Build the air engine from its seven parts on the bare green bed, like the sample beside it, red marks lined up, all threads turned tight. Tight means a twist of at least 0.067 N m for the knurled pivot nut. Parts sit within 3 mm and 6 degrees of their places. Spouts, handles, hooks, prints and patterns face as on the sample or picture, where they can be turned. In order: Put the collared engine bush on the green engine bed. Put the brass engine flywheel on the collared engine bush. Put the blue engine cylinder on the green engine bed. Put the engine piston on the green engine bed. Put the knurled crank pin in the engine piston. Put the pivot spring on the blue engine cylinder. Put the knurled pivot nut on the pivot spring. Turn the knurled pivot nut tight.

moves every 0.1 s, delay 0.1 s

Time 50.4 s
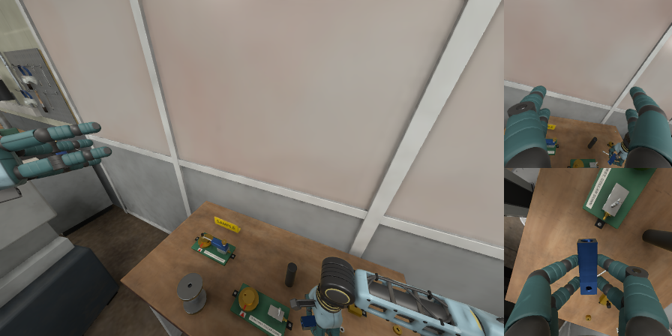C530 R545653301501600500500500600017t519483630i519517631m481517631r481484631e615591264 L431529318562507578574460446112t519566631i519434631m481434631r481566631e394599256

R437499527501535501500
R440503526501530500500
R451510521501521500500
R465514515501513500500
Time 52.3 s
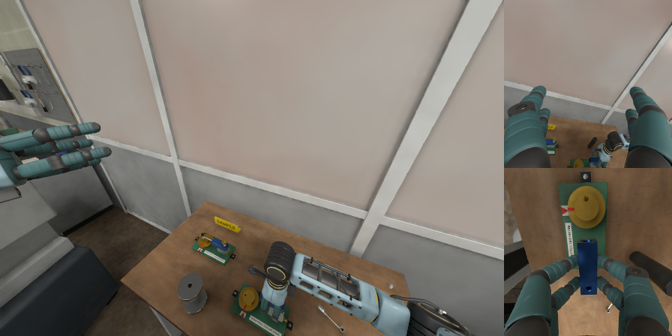C530 R519657312501600500545499589017t519483630i519517631m481517631r481484631e587607278 L431529317562507578573460445112t519566631i519434631m481434631r481566631e394599256

R501505499
R501505499
R500505499e500498501
R500504499
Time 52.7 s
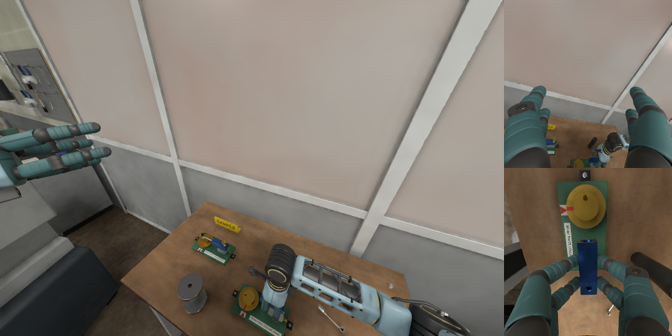C530 R519659312500600501545499589017t519483630i519517631m481517631r481484631e587608277 L431529317562507578573460445112t519566631i519434631m481434631r481566631e394599256

hold
hold
hold
R501507499
R501515499
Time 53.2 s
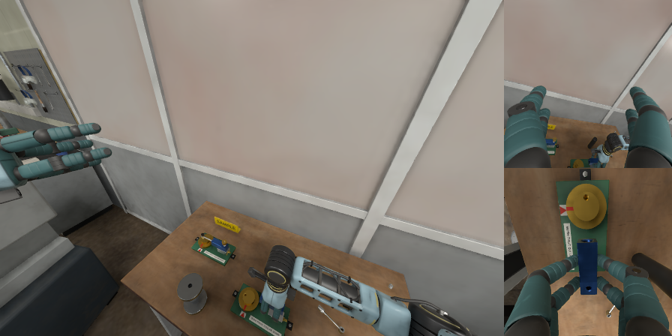C530 R519660312500600501545499589017t519483630i519517631m481517631r481484631e587607277 L431529317562507578573460445112t519566631i519434631m481434631r481566631e394599256

R501522499
R501524499
R501521499
R501517499
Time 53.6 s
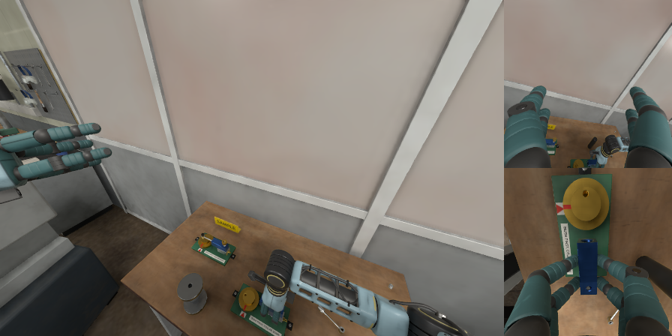C530 R519666312500600501545499589017t519483630i519517631m481517631r481484631e587609276 L431529317562507578573460445112t519566631i519434631m481434631r481566631e394599256

R501510499
hold
hold
hold
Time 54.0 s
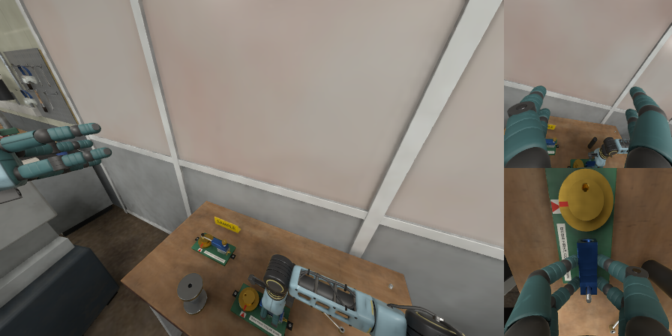C530 R519671312500600501545499589017t519483630i519517631m481517631r481484631e586610275 L431529317562507578573460445112t519566631i519434631m481434631r481566631e394599256

Rt500516493i500467484m500466480r500531485
Rt500504500i500482494m500483494r500516495
R501501499t500482505i500511504m500515505r500484505
R501501499t500461503i500538503m500538503r500458502
Rt500458499i500547499m500541501r500454499
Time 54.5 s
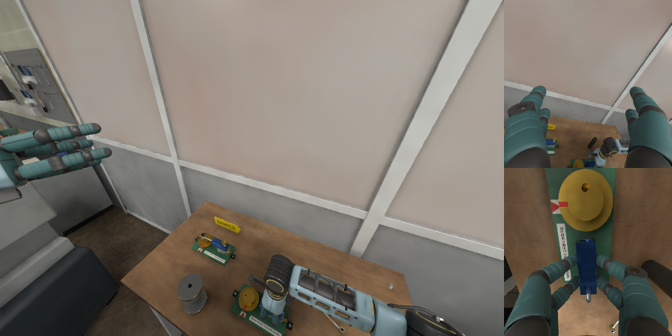C530 R519671312500600501545499589022t519478633i519517632m481519632r481481632e586610275 L431529318562507578573460445112t519566631i519434631m481434631r481566631e394599256

Rt500471496i500538496m500535496
Rt500486497i500521496m500520496r500482496
hold
Ri500504499r500497499
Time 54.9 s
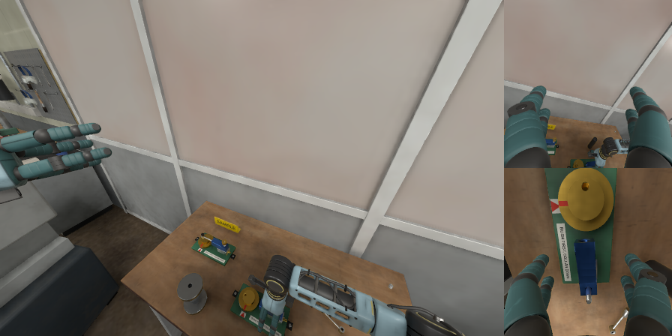C530 R519671312500600501545499589106t519437632i519560633m481559633r481439633e586610275 L431529318562507578573460445112t519566631i519434631m481434631r481566631e394599256

R501494499500499500500t500512499i500489499m500490499r500511499
R500484499
R492474496502492501500t500510499i500490499m500490499r500510499
R478469491505481503500t500511499i500490499m500490499r500510499
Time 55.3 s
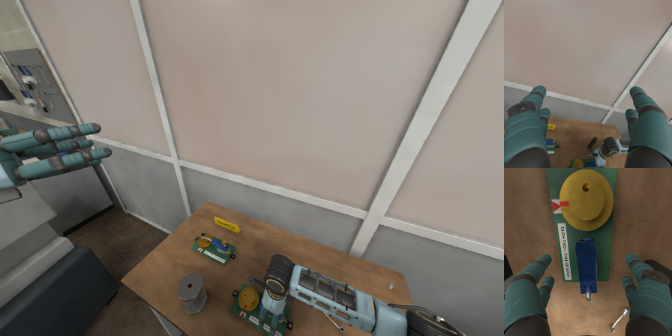C530 R519669312500600501545499589097t519444631i519557632m481557632r481442632e586610275 L431529317562507578573460445112t519566631i519434631m481434631r481566631e394599256

R479468489509469504500t500512495i500489498m500489498r500512498
R494469492513462504500t500512490i500488493m500488493r500512493
R515475497516459503500t500518483i500486486m500486486r500514486e537478498
R530483499517458501500t500515485i500484483m500484483r500516483e547473492
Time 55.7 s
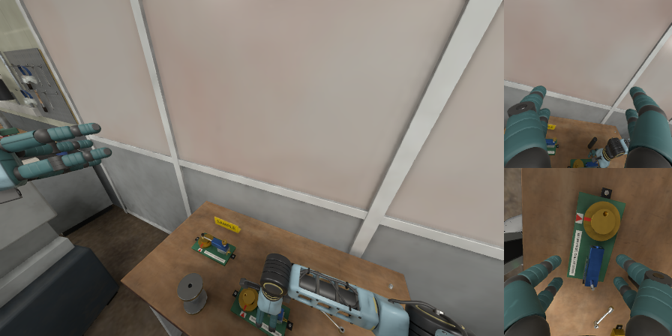C530 R514659310495599509519492598070t519458626i519544629m481544629r481456629e588607277 L431529317562507578573460445112t519566631i519434631m481434631r481566631e394599256

R538491500516458498500t500511489i500487486m500487486r500513486
R539497499515458494500t500508494i500490490m500490490r500510490
R539500499513458490500t500502497i500492494m500492494r500508494
R537503498510457488500t500503499i500498498m500498498r500502498
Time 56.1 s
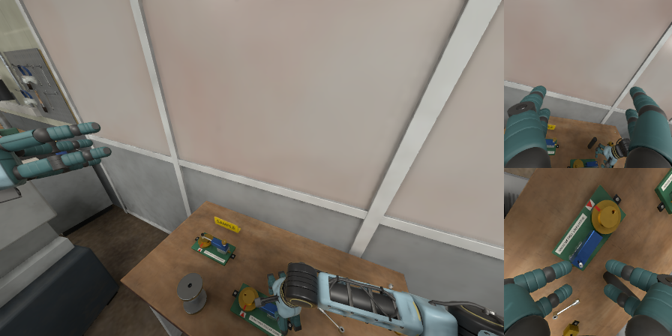C530 R523655311488596523472474592036t519475610i519527612m481527612r481472612e602598274 L431529317562507578573460445112t519566631i519434631m481434631r481566631e394599256

R537504498508457485500i500497499m500497499r500503499
R537505498506457484500t500502499i500499499m500499499r500502499
R536506497505457484500t500505497i500493496m500493496r500507496
R536508496504458483500t500500501i500498500m500498500r500502500
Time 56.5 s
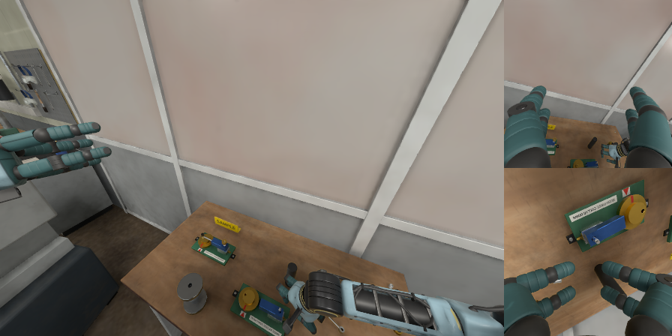C530 R534656311489595528434472569030t519478609i519524610m481524610r481476610e612590269 L431529318562507578573460445112t519566631i519434631m481434631r481566631e394599256

R535509496502458483500t500499502
R535510496499458483500t500498501
R535512496496457484500
R536513496492457485500r500499500
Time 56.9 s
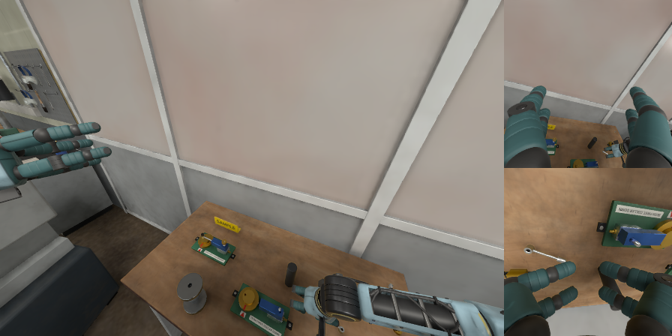C530 R547659310494596527404487524027t519478609i519521609m481521609r481479609e617584266 L431529318562507578573460445112t519566631i519434631m481434631r481566631e394599256

R537516496489457487500
R537519495486458489500
R537524495485458492500
R537531494485458495500e500496503
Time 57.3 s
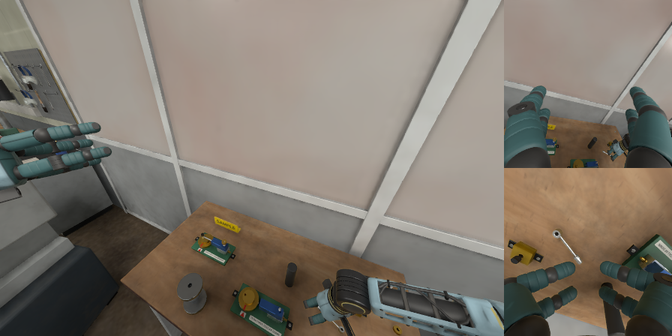C530 R559664308498599515403502476027t519478609i519521609m481521609r481478609e620579264 L431529318562507578573460445112t519566631i519434631m481434631r481566631e394599256

R532534495488465497500
R523532496493475499500
R514525497
R507514497499494500500
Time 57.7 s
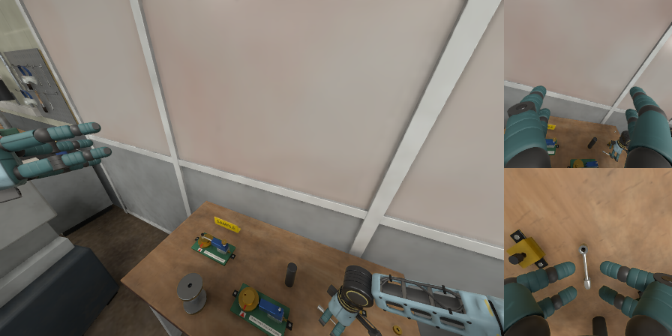C530 R569675307500600501420500440027t519478609i519521609m481521609r481478609e619579265 L431529318562507578573460445112t519566631i519434631m481434631r481566631e394599256

R502506498
hold
hold
hold
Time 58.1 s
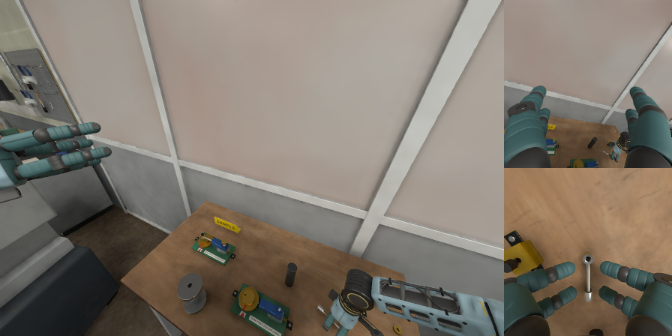C530 R571678306500600499423499436027t519478609i519521609m481521609r481478609e619580265 L431529318562507578573460445112t519566631i519434631m481434631r481566631e394599256

hold
hold
hold
R499499500
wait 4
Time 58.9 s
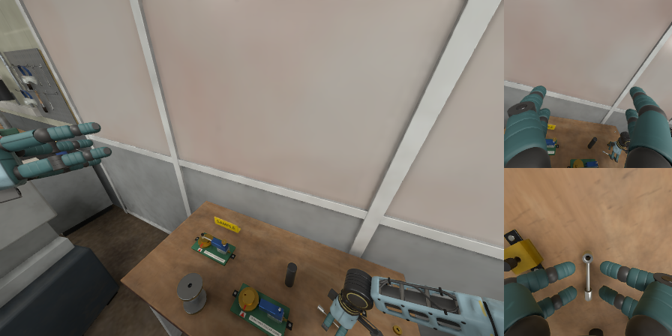C530 R571678306500600500423499436027t519478609i519521609m481521609r481478609e619580265 L431529318562507578573460445112t519566631i519434631m481434631r481566631e394599256

R500509499500499500500
R500517499501498499500
R500522499
R500521499
R500514499500499500500
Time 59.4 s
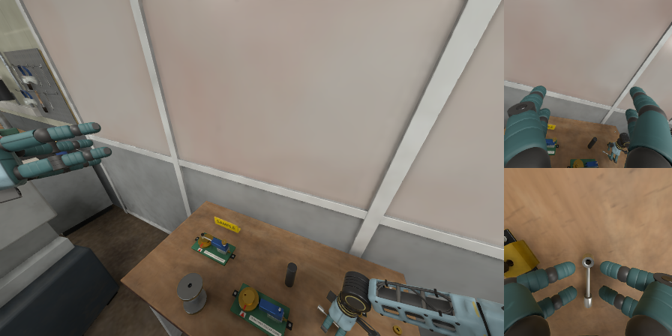C530 R571681307500600500424500435027t519478609i519521609m481521609r481478609e618583266 L431529318562507578573460445112t519566631i519434631m481434631r481566631e394599256

R500507499
hold
hold
hold
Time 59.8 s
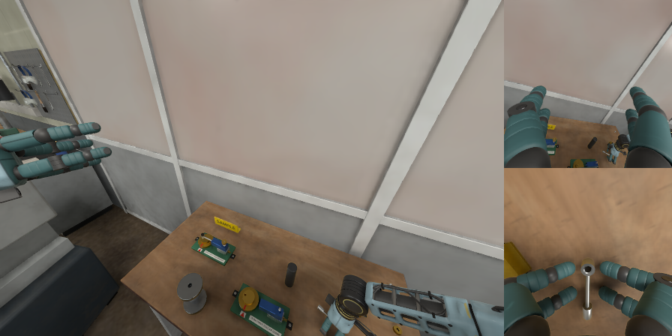C530 R571686306500600500425500434027t519478609i519521609m481521609r481478609e617584267 L431529318562507578573460445112t519566631i519434631m481434631r481566631e394599256

Rt500505500i500495500m500495500r500505500
hold
R501501500t500505500i500495500m500495500r500505500
Rt500505500i500495500m500495500r500505500
R500501500t500505500i500495500m500495500r500505500
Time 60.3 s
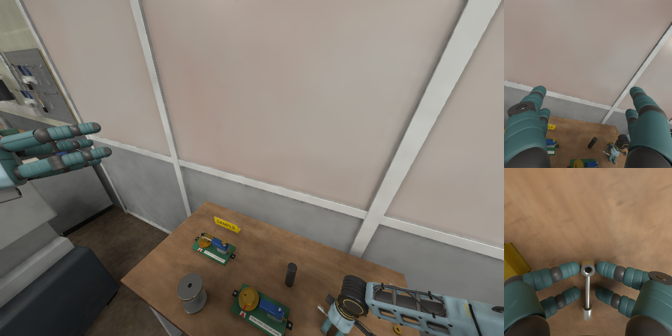C530 R571686306500600500425500434018t519483609i519517609m481517609r481482609e617584267 L431529318562507578573460445112t519566631i519434631m481434631r481566631e394599256

Rt500505500i500495500m500495500r500505500
Rt500499500i500501500m500495500r500505500
R500501499m500495500r500505500
Rm500495500r500505500
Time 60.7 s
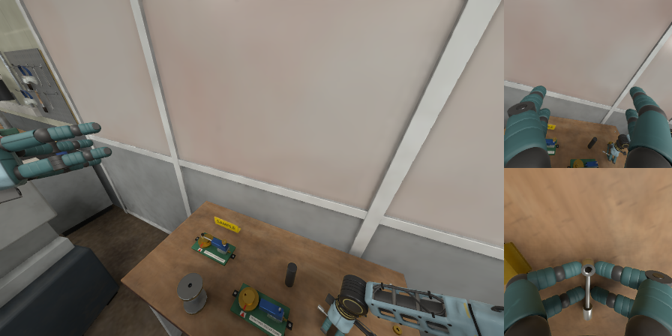C530 R571686307500600500425500434013t519486609i519515609m481510609r481489609e617584267 L431529318562507578573460445112t519566631i519434631m481434631r481566631e394599257

Rm500499500r500501500
Rt500502499i500497499m500499499r500501499
Rt500504498i500494497m500496497r500504497
Rt500505498i500493497m500494496r500506496
Ri500494497
Rt500503498
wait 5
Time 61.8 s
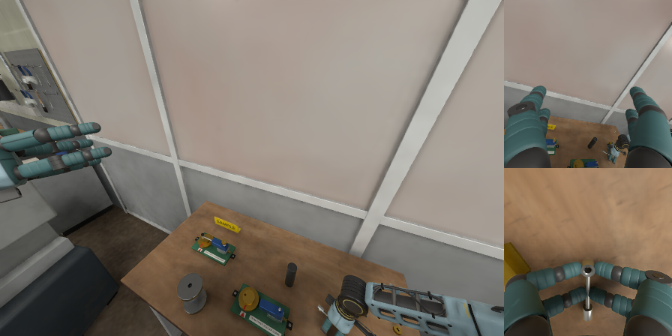C530 R571686306500600500425500434011t519487608i519514608m481508608r481491608e616584267 L431529318562507578573460445112t519566631i519434631m481434631r481566631e394599256

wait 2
R500494499
R500487499
R500482500
R500482499
R500487499
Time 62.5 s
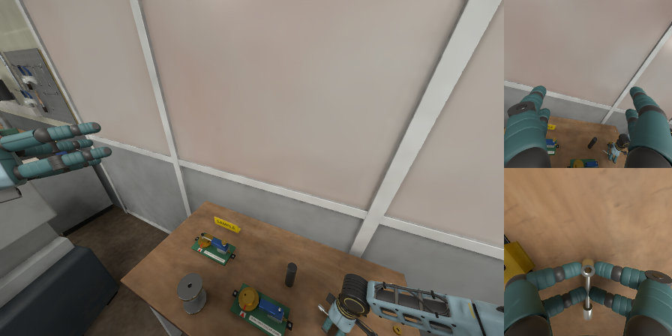C530 R571684306500600500425500434011t519487608i519514608m481508608r481491608e617583266 L431529318562507578573460445112t519566631i519434631m481434631r481566631e394599256

R500492499
hold
hold
hold
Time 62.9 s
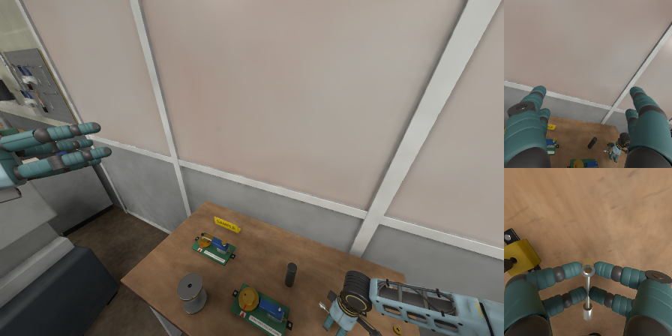C530 R571680306500600500425500434011t519487608i519514608m481508608r481491608e618581265 L431529318562507578573460445112t519566631i519434631m481434631r481566631e394599256

R499491499501504500500
R498480500502508500500
R494465500505517500500
R489453501508524501500
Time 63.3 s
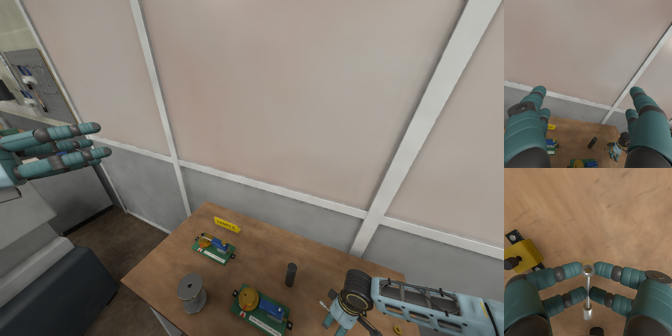C530 R570676306500600501422501438011t519487608i519514608m481508608r481491608e619580265 L431529318562507578573460445112t519566631i519434631m481434631r481566631e394599256

R481448503512532502500
R473449504515536504500
R466456506516538507500
R462463507515539510500
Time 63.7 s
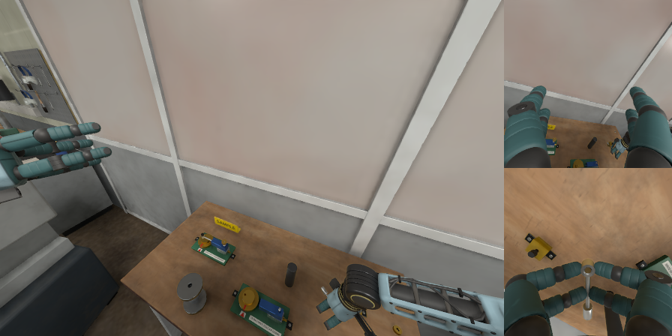C530 R564661308501599514405505469011t519487608i519514608m481508608r481491608e622576261 L431529318562507578573460445112t519566631i519434631m481434631r481566631e394599256

R459470508513540513500
R457475509510540516500e489511516
R455481509506540518500e485514521
R455485510503540518500
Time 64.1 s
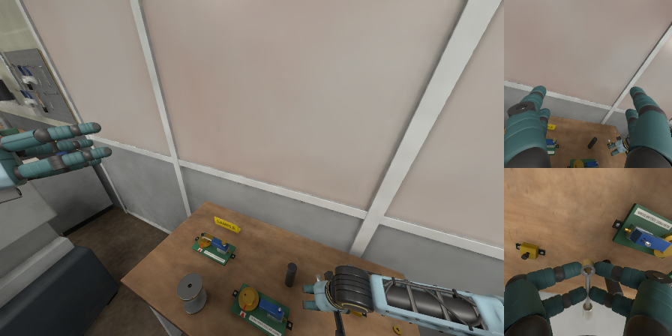C530 R551651311497596528401493513011t519487608i519514608m481508608r481491608e620578264 L431529318562507578573460445112t519566631i519434631m481434631r481566631e394599256

R455489510500540518500
R454491510498539519500
R454495510496539519500
R454497510495539519500
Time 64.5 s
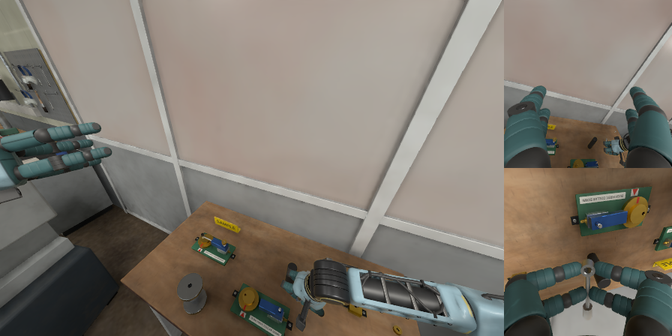C530 R536647315491595531420475554011t519487608i519514608m481508608r481491608e613584272 L431529318562507578573460446112t519566631i519434631m481434631r481566631e394599256

R454500510493540517500
R453502510492540515500
R452505511489540512500
R452508511486540510500
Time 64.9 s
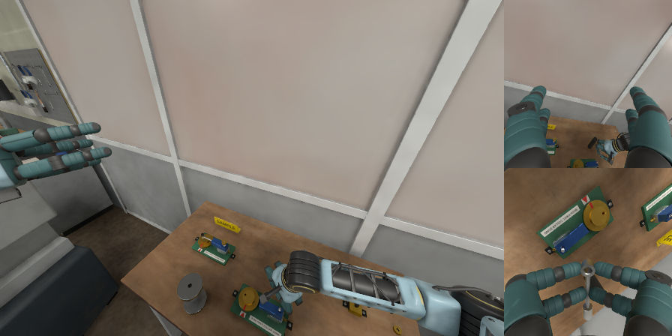C530 R520648318487595528457469585011t519487608i519514608m481508608r481491608e602594278 L431529318562507578574460446112t519566631i519434631m481434631r481566631e394599256

R451513512484540506500
R452518511482539503500
R452527511482539499500e429515516
R455535510483538496500
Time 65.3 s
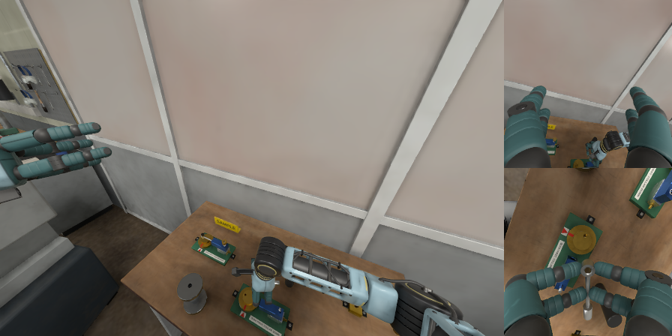C530 R507652322490598517495482598011t519487608i519514608m481508608r481491608e583602285 L431529317562507578574460446112t519566631i519434631m481434631r481566631e394599256

R463543508487535495500
R472546505491529495500
R484541503495520497500
R493531501
